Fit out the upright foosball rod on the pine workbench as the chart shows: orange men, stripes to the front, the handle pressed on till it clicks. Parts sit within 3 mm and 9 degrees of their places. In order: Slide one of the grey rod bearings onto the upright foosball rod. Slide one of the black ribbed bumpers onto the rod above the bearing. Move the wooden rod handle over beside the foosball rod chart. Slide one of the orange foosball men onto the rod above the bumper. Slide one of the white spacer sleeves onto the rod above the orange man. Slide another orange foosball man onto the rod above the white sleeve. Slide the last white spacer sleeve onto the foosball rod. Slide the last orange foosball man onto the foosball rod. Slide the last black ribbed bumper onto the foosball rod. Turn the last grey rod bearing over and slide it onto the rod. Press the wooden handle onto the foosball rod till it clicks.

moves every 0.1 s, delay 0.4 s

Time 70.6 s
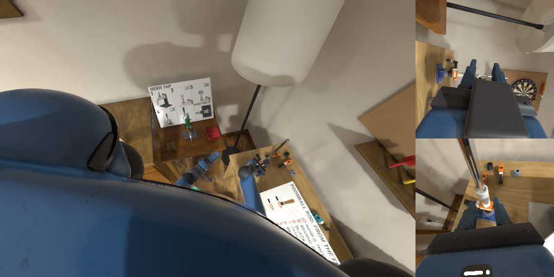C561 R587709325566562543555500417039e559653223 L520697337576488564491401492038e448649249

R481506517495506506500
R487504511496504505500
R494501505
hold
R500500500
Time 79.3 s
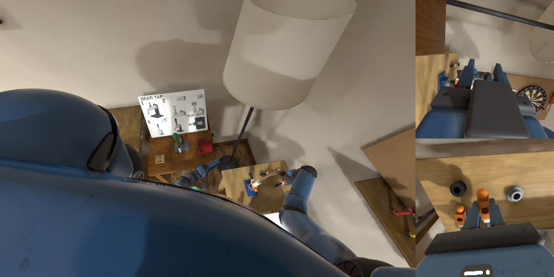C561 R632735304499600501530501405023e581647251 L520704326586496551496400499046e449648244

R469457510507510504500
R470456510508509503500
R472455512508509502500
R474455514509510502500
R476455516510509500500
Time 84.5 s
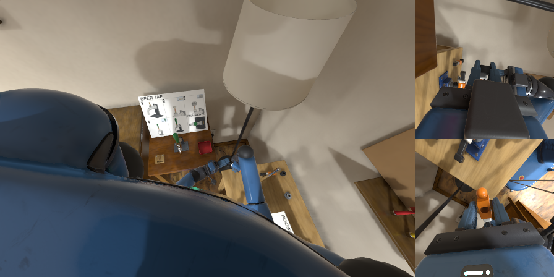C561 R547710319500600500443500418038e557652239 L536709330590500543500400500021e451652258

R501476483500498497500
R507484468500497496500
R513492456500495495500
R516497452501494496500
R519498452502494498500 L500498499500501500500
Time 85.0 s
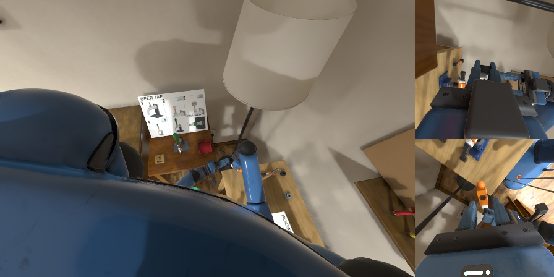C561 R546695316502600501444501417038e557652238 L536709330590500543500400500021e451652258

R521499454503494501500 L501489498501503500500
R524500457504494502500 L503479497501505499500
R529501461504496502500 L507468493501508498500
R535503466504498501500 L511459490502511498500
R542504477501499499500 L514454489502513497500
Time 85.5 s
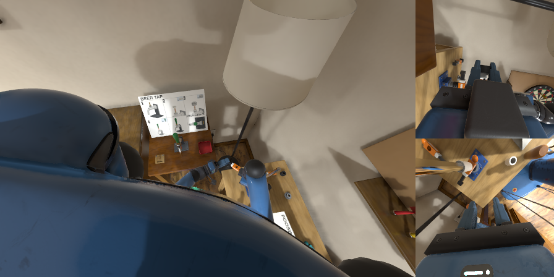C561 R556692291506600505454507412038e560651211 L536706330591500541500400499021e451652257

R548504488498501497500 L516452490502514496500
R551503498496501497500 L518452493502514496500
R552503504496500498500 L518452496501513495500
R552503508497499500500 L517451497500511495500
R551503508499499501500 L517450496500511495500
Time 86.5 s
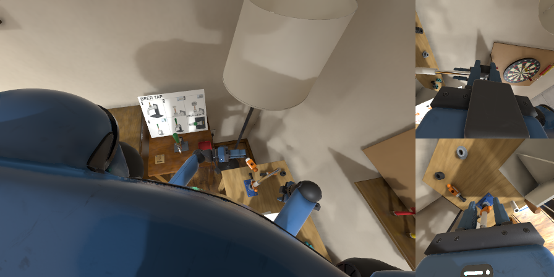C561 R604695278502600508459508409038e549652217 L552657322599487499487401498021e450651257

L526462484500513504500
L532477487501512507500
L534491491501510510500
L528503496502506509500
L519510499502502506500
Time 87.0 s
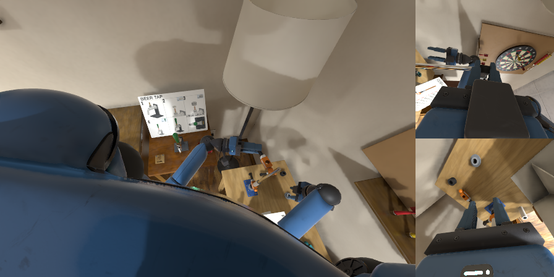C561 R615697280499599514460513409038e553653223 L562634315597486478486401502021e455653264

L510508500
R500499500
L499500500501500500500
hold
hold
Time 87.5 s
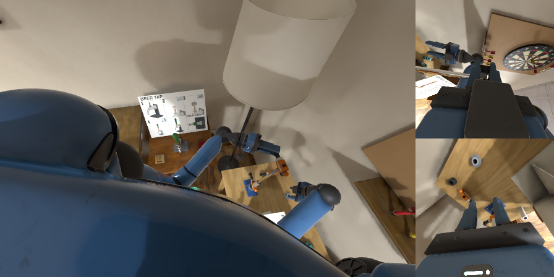C561 R614697280500599514460513409038e553653223 L576632312594500466500400500021e466652277

R500500500 L500504500
L499509500
L499510500499500500500
L499510500
L500512500
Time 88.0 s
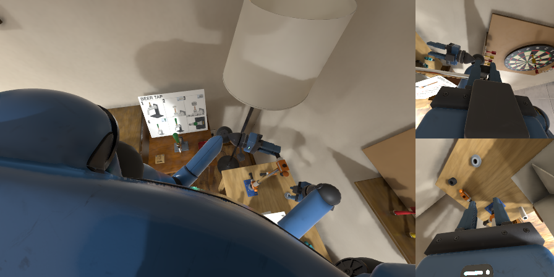C561 R615697281500599514460513409038e553653223 L577633312594500466500400500021e466652277

L500516500
L500524500
L500532500
L500542500
L500549500
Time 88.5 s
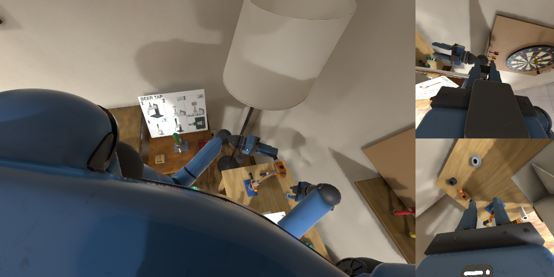C561 R615697281500599514460513409038e553653223 L577639313594500466500400500021e466653277

L500551500
L500551499
L500552499
L500551500
L500549500
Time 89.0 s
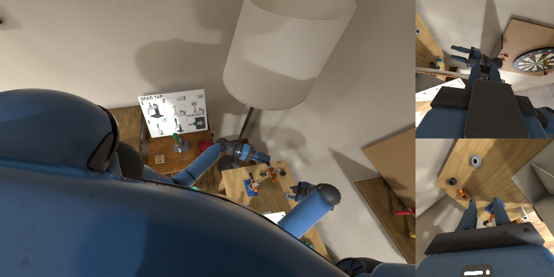C561 R615697281500599514460513409038e553653223 L577661313594499466500400501021e465653276

L499545499
L499535500
L500525500
L500516499
L500510499500500501517
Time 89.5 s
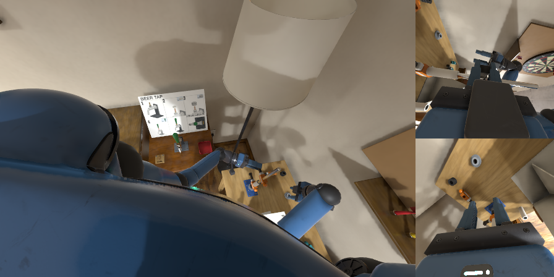C561 R615697281500599514460513409038e553653223 L577692312594499467499400501021e473651284

hold
L500501500
hold
hold
hold
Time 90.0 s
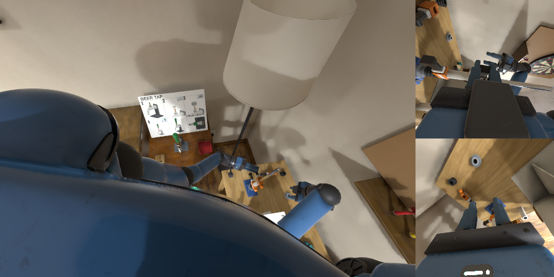C561 R615697281500599514460513409038e553653223 L577700312594500467500400501021e477649288

hold
hold
L490500503
L480500507
L474500509
L472500509499500501500
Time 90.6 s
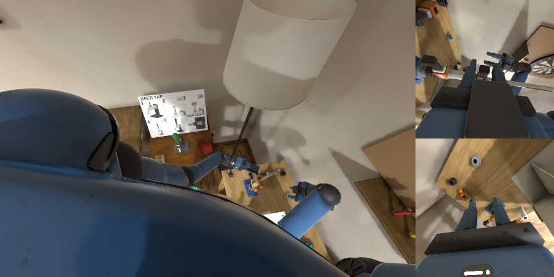C561 R615697281500599514460513409038e553653223 L577700313594500467500400501038e477649288

L477502503495500505500
L485505495491501509500
L491506489488502512500
L494506487487501513500
L494507486488500513500
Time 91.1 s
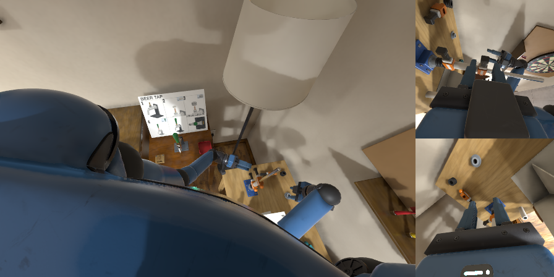C561 R615697281500599514460513409038e553653223 L565701316594502467502400502038e472651286

L493507486488500514500
L494506485489500514500
L494507484489500514508
L494507482489500514500
L495506482490499515500
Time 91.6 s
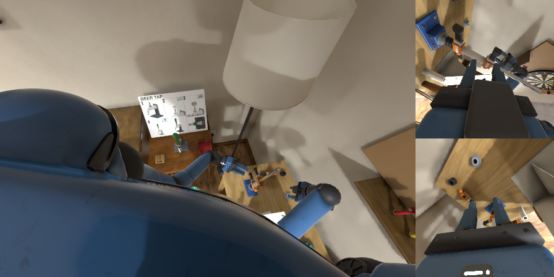C561 R615697281500599514460513409038e553653223 L560704310592516463526406524038e465652278

L494507481490499515500
L494507480490499515500
L494507478490499516500
L494507477491499516500
L495506476491499515500
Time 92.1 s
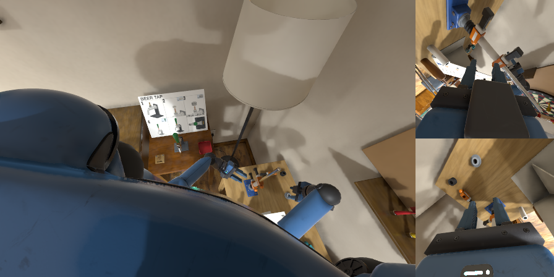C561 R615697281500599514460513409038e553653223 L556709299584534459551426544046e459653270

L496506475491499515500
L497507474491500516500
L499507474490500516500
L500508475490499515500
L501509477490499515500
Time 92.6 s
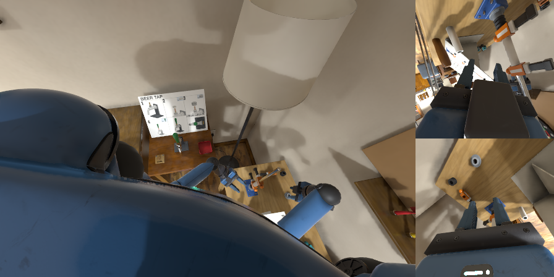C561 R615697281500599514460513409038e553653223 L554712286573550453568454557046e455653266

L501511479491499514500
L501512482492499513500
L501512486494499510500
L501511490496499507500
L500507495498500504500
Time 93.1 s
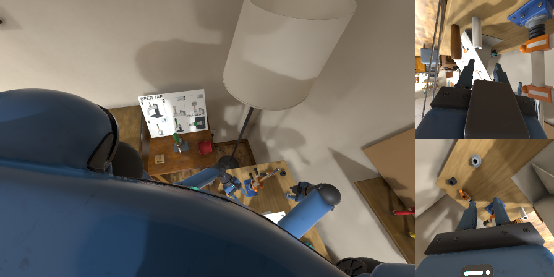C561 R615697281500599514460513409038e553653223 L554718273558559443576487563046e456653269

L500502499
hold
hold
L502508497
L504517495
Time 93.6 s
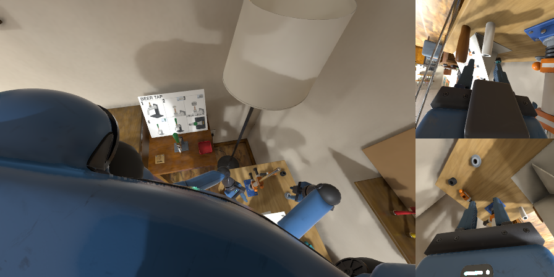C561 R615697281500599514460513409038e553653223 L554722268551561440576500565046e460653271

L505520494
L506521494
L505520494
L504518495
L503516496
L503514496500500500460
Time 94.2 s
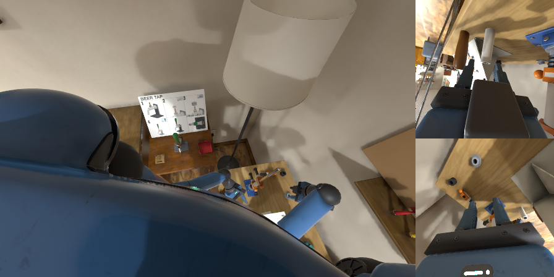C561 R615697281500599514460513409038e553653223 L556730266551561440576500564046e465653273

L503513496500499500460
L502510497500500500460
L501505499
L500502500501500500464
hold
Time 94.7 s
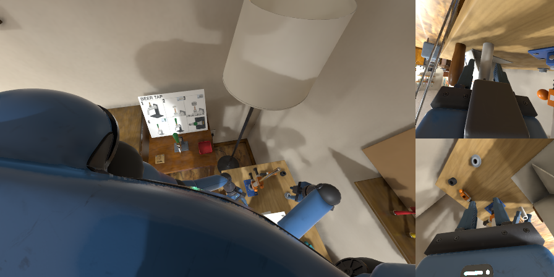C561 R615697281500599514460513409038e553653223 L558738263551561439576500564046e471652275

hold
hold
L499501500500500501500
hold
hold
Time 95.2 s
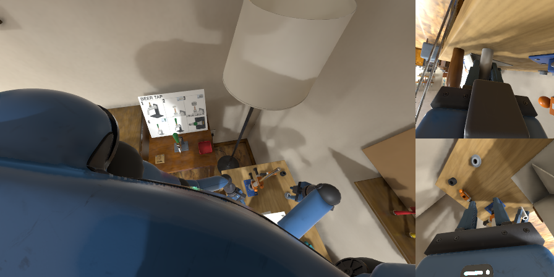C561 R615697281500599514460513409038e553653223 L559741263551561440576499565026e474652276

L499494499
L500486500500500500500
L500478500
L500472501499500500500
L503463506497498500500
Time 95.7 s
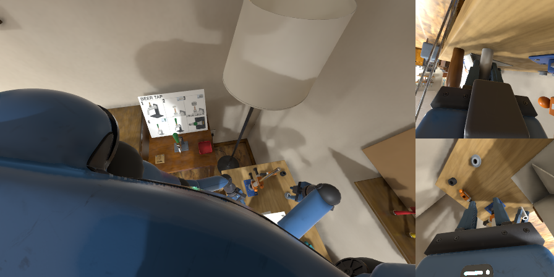C561 R615697281500599514460513409038e553653223 L559740263551562440576500565026e472652276

L505457512495496500500
L505455515495496501500
L505454516496495502500
L505454517497495502500
L505453517498494502500
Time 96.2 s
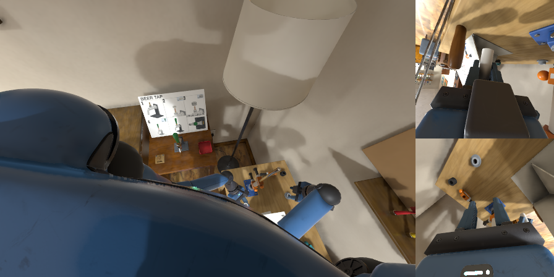C561 R615697281500599514460513409038e553653223 L560723266553560439574503567026e463653272

L505454517499494502500
L504454517499493502500
L504454517499493501500
L503454518500493501500
L501454518501493501500
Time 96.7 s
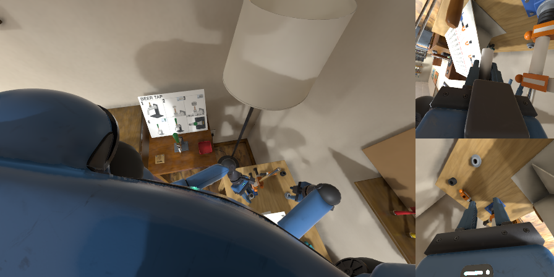C561 R615697281500599514460513409038e553653223 L562697275557559443566508574026e459653270

L500454517501493500500
L500454517501493500500
L499454517501493500500
L499454517502493500500
L500453516503493500500
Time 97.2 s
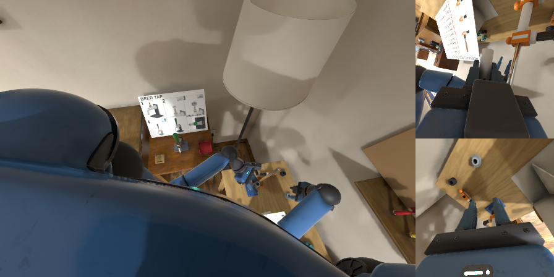C561 R615697281500599514460513409038e553653223 L563671285563560451555509583026e460653271

L501453515503493499500
L502454515503494498500
L502457515503494498500
L502462514502494499500
L502470511502495499500
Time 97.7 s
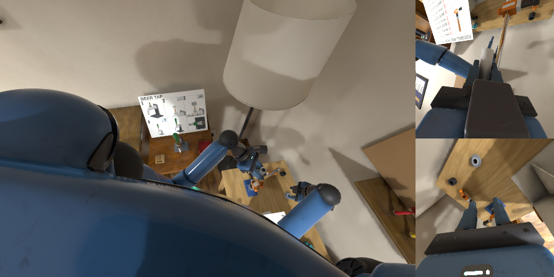C561 R615697281500599514460513409038e553653223 L563648293569562462544506590026e466653275

L501478508501497499500
L500488504501498499500
hold
hold
L500500499
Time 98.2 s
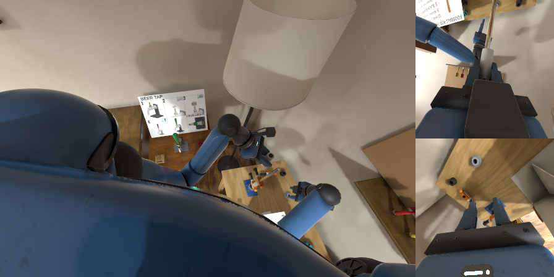C561 R615697281500599514460513409038e553653223 L563626301574562473534501594026e478650284

L502500499
L509500496
L517500493
L522501492
L523501492
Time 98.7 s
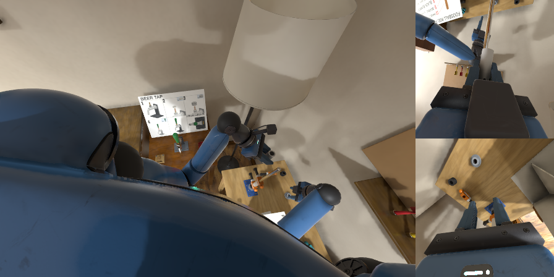C561 R615697281500599514460513409038e553653223 L564626301574561474533500594026e478650285

L521503492
L518504493
L514505494499500499500
L510507496
L506508498500500500500
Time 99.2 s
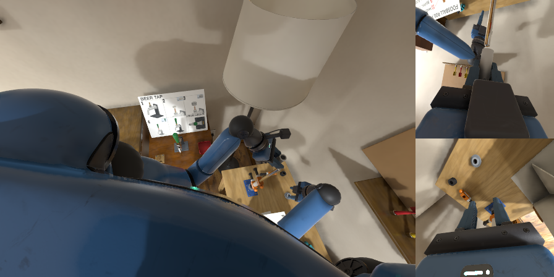C561 R615697281500599514460513409038e553653223 L574626297574562474534500594026e483649285

L502508499
L500508500
L500509500
L500512500
L500517500
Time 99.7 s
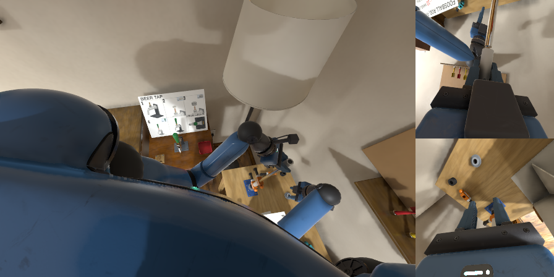C561 R615697281500599514460513409038e553653223 L580630295574561473534500594026e485648284

L500524500
L500533500
L500541500
L499546500
L499549500
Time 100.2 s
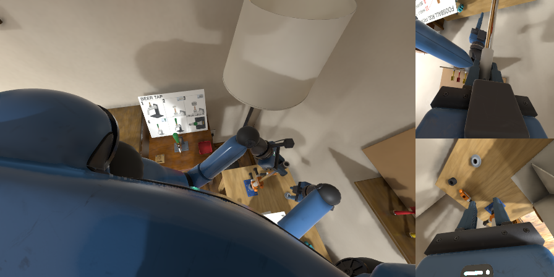C561 R615697281500599514460513409038e553653223 L580639295574561473534500594026e479650281

L500550500
L500549500
L499547500
L499541500
L500534500
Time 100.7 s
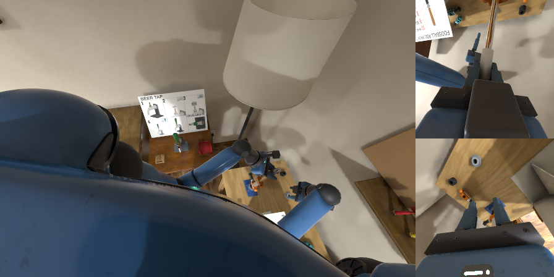C561 R615697281500599514460513409038e553653223 L580662295574561473534500594026e470652276

L500524500
L499516500500500500513
L499508500
hold
hold
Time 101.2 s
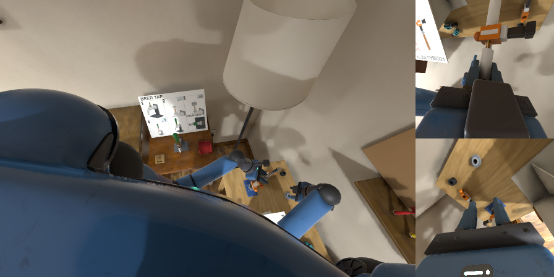C561 R615697281500599514460513409038e553653223 L580686295575561473534500594026e465653274

hold
hold
hold
hold
R500506507499499501500 L493495503
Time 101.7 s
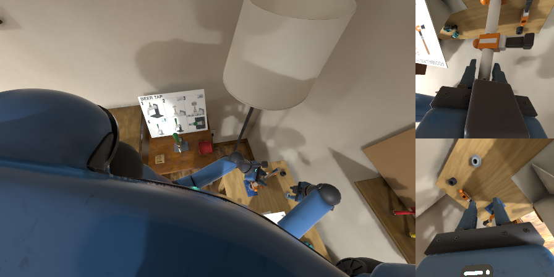C561 R615697281500599514460513409038e553653223 L580688295574561473534500594039e465653273

R501513514497496501500 L484490506
R502520521497494501500 L479487508
R503525528497492500507 L476485509
R503529531497490500500 L472486512502501498500
R502531533497489500500 L468488516505502496500
R501531534497489500500 L466492521509503494500
R501531534497489499500 L466496525513504492500
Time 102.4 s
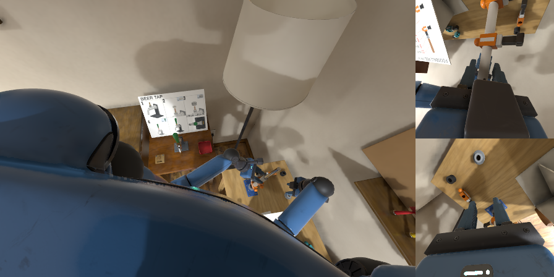C561 R616705290498600509467508406038e560653229 L571682298575561473534500594039e460653271

R500532534498489498500 L467499526515504491500
R500532533499488498500 L468501525515503491500
R500530529499488498500 L469503524515503492500
R499527523499490498500 L470504523516503492500
R499521515500492499500 L472504522515503492500
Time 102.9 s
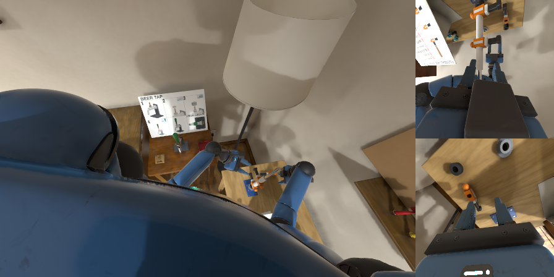C561 R616723308497600502488502401045e571650244 L552679310580556480538478590039e452652262

R499515507500495499500 L474504520514503493500
R499508502 L480503515511502495500
L486502511507501496500
L493501506504500497500
hold
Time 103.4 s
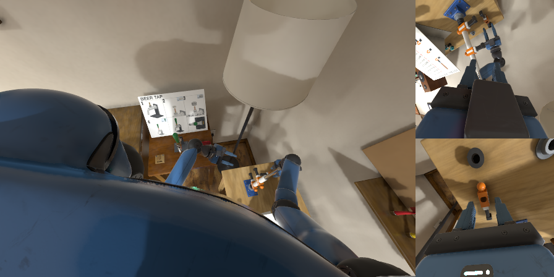C561 R615737319499600500505500400045e577646257 L536680322587547490537448577039e453651254

hold
hold
R501506500500499500500
R501512500
R500514500
R500514500
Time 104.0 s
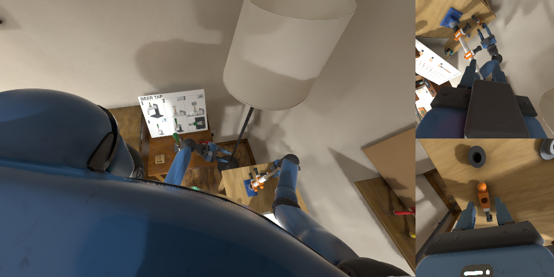C561 R615738319500600500505500400045e577646257 L532681325589544493535441573039e454651254

R500512500
R500511500500500500460
R500509500500500500460
R500506499500500500460
R500503500500500500461
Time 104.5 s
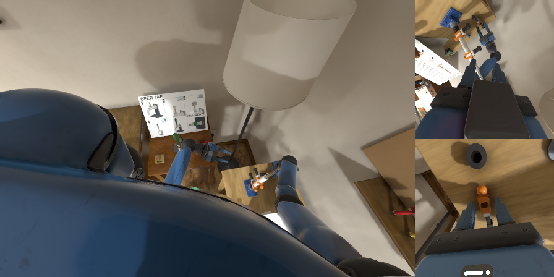C561 R616744319500600500506500400045e580643262 L532681325589544493535441573039e454651254

hold
hold
hold
hold
hold
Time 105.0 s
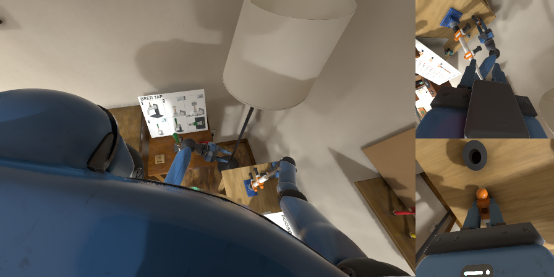C561 R616748319500600500506500400023e582641265 L532681325589544493535441573039e454651254

hold
R500496500 L500503497502501498500
R500490500 L499507494505502496500
R500483500 L498511491509502494500
R500477499 L498515488511503493500
R499472494 L498518486513504493500
R499468487499501499500 L498519485514504492507
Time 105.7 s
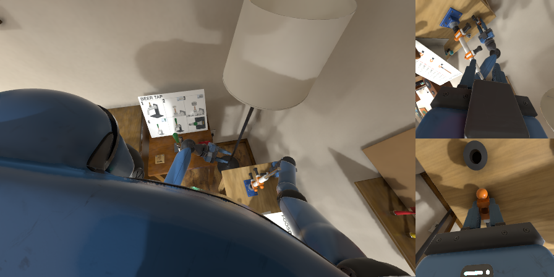C561 R616747319499600500506500400023e582642264 L532682324590543493534439571039e454651253

R499468475498504497500 L498518485514504491500
R498471463497507496500 L497516485514504491500
R495476456497510496500 L495516486513504491500
R492479453498513495500 L494516486513504491500
R486481454498515495500 L494518486513504491500
